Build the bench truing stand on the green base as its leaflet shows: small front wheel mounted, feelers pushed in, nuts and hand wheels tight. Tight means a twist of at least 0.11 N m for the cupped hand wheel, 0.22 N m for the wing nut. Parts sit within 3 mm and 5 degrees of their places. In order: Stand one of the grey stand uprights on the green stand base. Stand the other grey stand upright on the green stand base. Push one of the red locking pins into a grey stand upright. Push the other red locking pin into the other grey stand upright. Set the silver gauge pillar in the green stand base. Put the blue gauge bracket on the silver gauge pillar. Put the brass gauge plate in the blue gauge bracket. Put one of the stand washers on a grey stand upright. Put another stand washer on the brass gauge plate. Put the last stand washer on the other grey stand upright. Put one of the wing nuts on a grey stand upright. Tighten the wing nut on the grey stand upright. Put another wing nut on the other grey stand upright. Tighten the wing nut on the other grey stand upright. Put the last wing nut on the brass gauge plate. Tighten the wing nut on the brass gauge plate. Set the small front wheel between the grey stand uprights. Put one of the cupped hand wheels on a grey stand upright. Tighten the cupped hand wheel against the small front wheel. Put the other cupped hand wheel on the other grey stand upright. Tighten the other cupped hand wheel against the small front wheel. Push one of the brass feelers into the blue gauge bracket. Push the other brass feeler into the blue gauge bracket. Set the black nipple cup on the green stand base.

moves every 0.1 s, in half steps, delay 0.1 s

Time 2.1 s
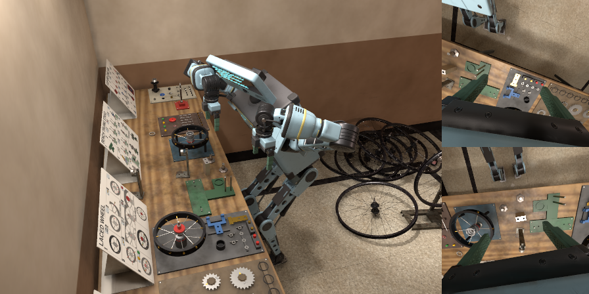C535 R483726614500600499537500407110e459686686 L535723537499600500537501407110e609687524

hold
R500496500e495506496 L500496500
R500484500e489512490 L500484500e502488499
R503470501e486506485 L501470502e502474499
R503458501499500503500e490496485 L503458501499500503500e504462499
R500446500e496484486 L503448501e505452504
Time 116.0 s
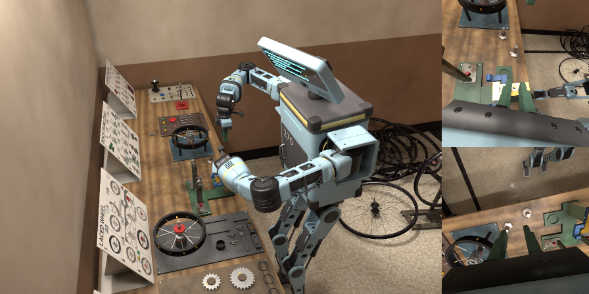C535 R496752621497600499525500403034e529693692 L497763567501574567600500498015e530702464

hold
hold
L500504500497500499500
L499508498490500499500
L499512498486500500500
L500512500
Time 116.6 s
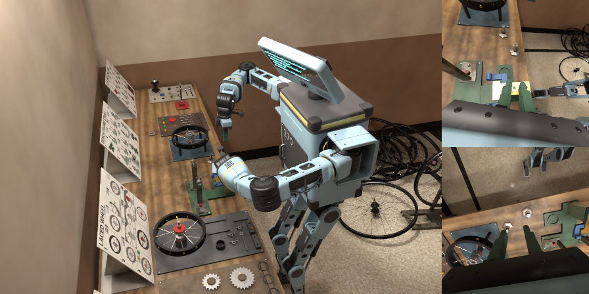C535 R496752621497600499525500403034e529693692 L497764566502576564600499498015e529701465

L500512500
L502512499
L500508500
hold
hold
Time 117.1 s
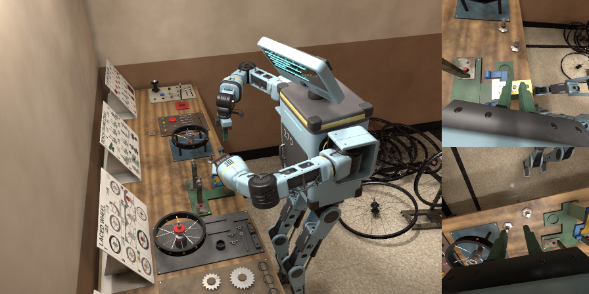C535 R496752621497600499525500403034e529693692 L497767566502579561600499498015e528701467

hold
L500500500500500500510
L500500500500500500508
hold
hold
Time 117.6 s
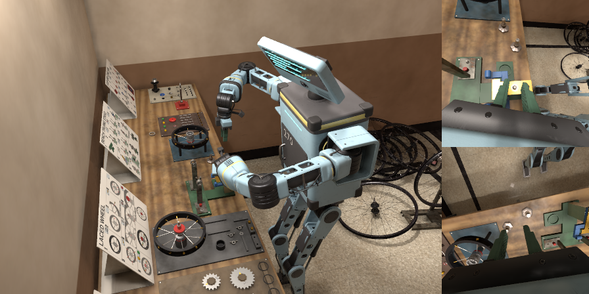C535 R496752621497600499525500403034e529693692 L497767566502579561600499498023e528701467

R502496492499502498492 L499492496
R504486476496508498500 L500472486
R505472453492514496500 L504458469
R509460430490520492500e454482466 L514460448e521464452
R510452412489526490500e443476454 L523468430e532470436
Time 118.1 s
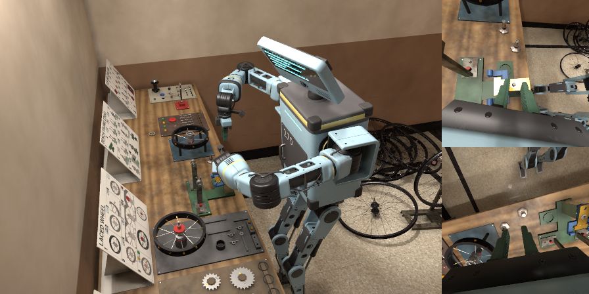C535 R497749618498600497521498402026e526692690 L497763564502579561600499498023e530698463

R510450402488530489500e440478448 L531480413
R512460401488530489500e443484446 L535490408500500500500
R511470404488528489500e448486443 L535492410
R510478410488526489500e454490444 L533492416
R510488420488524489500e463496450 L532494424
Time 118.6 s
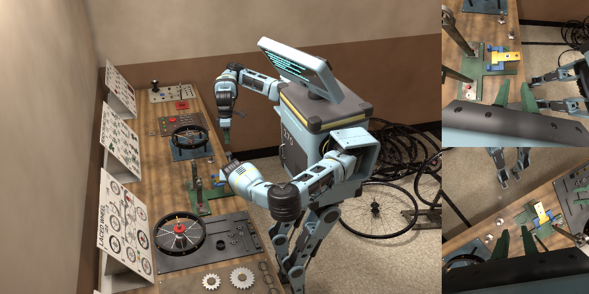C535 R500737590507599485492485401026e510687675 L506756541501579562600500498023e543693444

R511496419490524488500e464500449 L530494425
R514500407488526486500e462504439 L530494418
R513508396486530483500e460510431 L532494414
R513518391488532482500e462516427 L531496423
R514526393490530481500e467522424 L529494428
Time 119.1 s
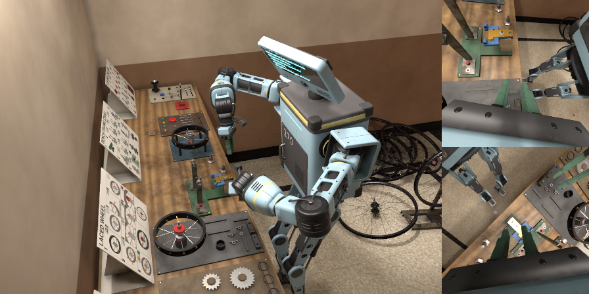C535 R504736566514595472466478409026e499687658 L515754519501579562600500498023e562693428

R512530394488530482500 L530490418498500501500
R512542399490528481500 L533494416
R513550403490526481500 L532494424
R511556404492526481500 L528494426
R510560410492524481500 L530494418
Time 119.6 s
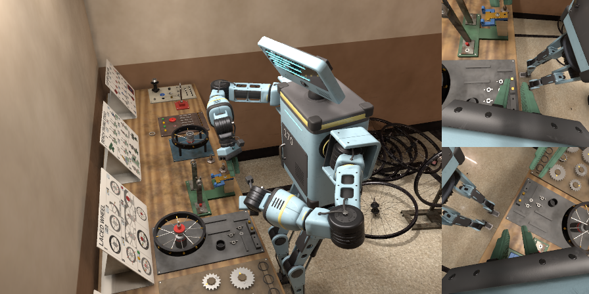C535 R508745537523588459439480424026e493696637 L524752498500579562600501498023e583693419

R511564414492524481500e499550436 L535492410
R510570417492522481500e503552438 L537492407
R511574421493520483500 L532492417
R508580425493520483500 L524494439
R506578429495518484500 L514498462
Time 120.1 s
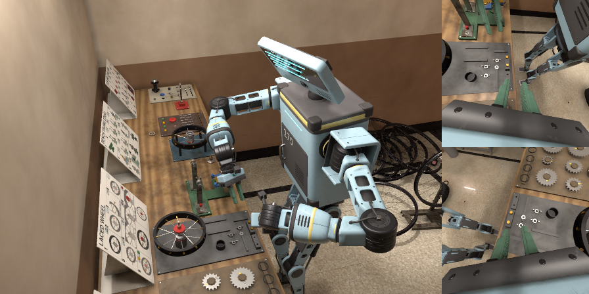C535 R512763514529581449421490439026e493710619 L533750475500578562600501498023e604694416

R506574436495516484500 L506500484
R505562446497514488500
R503542465497510492500
R502524482498504497500
R500514493499502498500
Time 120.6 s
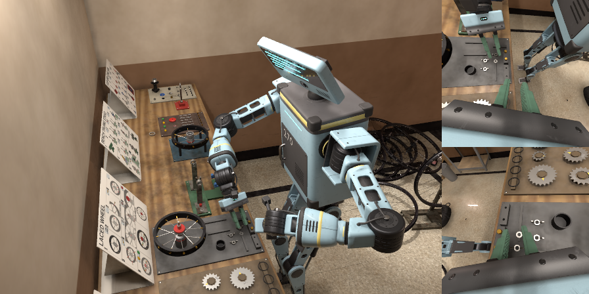C535 R514780498532575442413500451026e499724606 L535750470501579562600501498023e608694416

R498506497
hold
hold
hold
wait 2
R500516500498500501500
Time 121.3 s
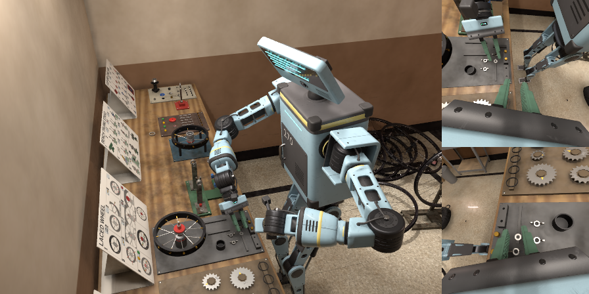C535 R514781496532574441412500452026e500725605 L535750470501579562600501498023e608694416

R500532500497502499500
R501536502497502499500
R500530500
R500518500
hold
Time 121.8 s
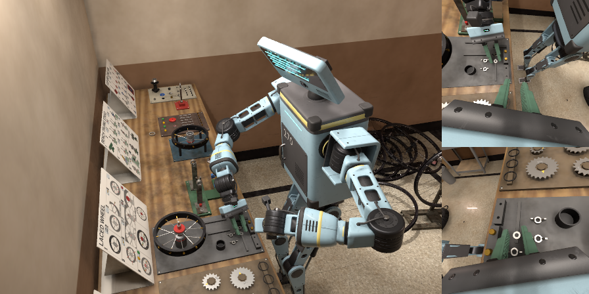C535 R513788497532573440412499453026e502729605 L535750470501579562600501498023e608694416

hold
R500500500500500500487
hold
hold
hold
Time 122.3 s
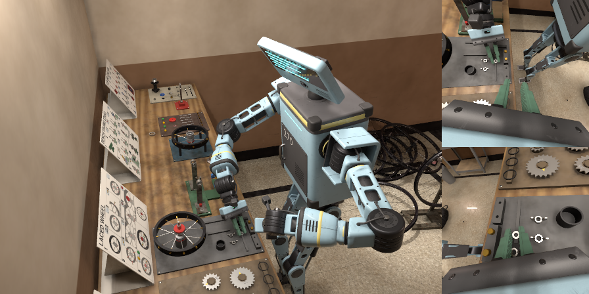C535 R514789497532573440412499453015e502730605 L535750470501579562600501498023e608694416

hold
R500500500500500500497
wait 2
R498476504
R495452510
R488434532500502500500
R480426556500504500500
R474420567500504500500
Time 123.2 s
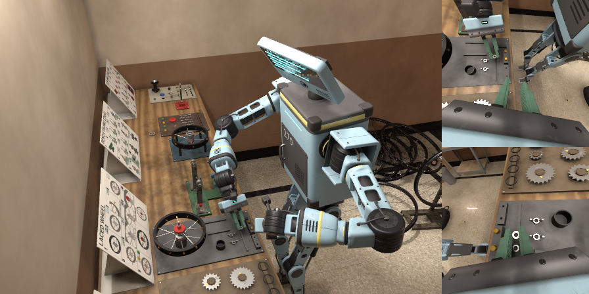C535 R512780500531573440412499453015e499725609 L535750470501579562600501498023e608694416

R474420570502504499500
R473422575502506499500e485446579
R471428579500506500500
R469438585500506500500
R467444588502506499500
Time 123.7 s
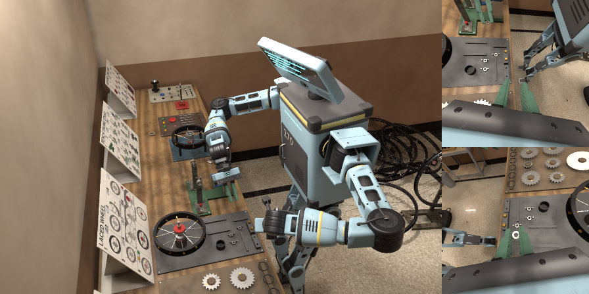C535 R505759519528574438409499458014e494712630 L535750470501579562600501498023e608694416

R465454592502506499500
R466464594502506499500
R470476586502504499500
R473486575500504500500
R469498580500506500500
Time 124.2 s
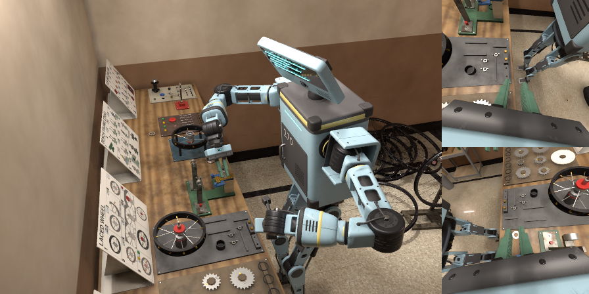C535 R496748542524574437407499463014e498705654 L535750470501579562600501498023e608694416

R466506594502506499500e541492574
R463518601502506499500e544494571
R464530598500508500500
R466546594500508500500
R467552591500506500500
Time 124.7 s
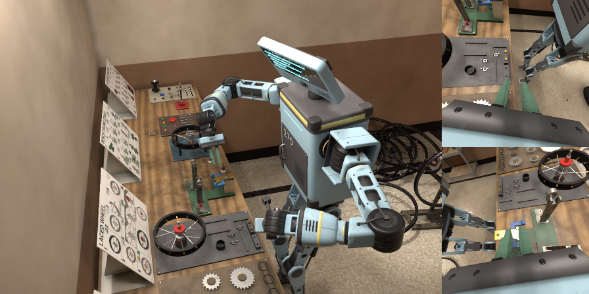C535 R486751568520574436405500470014e509705673 L535750470501579562600500498023e608694416

R469562585502506499500
R466568575502506499500
R454570554
R438566529500504500500
R428552497
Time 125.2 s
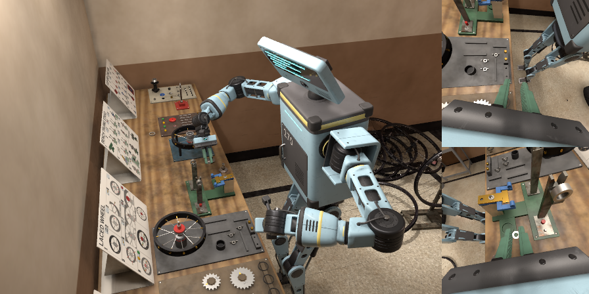C535 R477766588517574435403500475014e517710681 L535750470501579562600501498023e608694416

R429540475e454522441
R438534464
R453534461 L500500500
R475534466
R492528474
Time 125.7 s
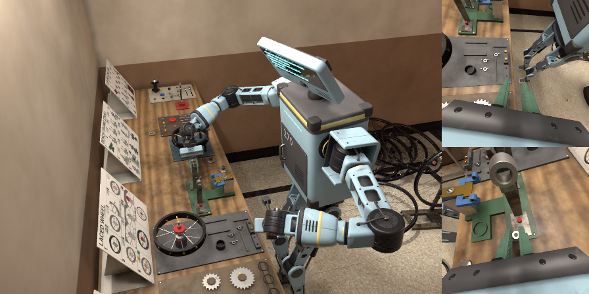C535 R459779584516574435403500476014e508717666 L535750470501579562600501498023e608694416

R500518486
R503508493
R502504496
hold
hold
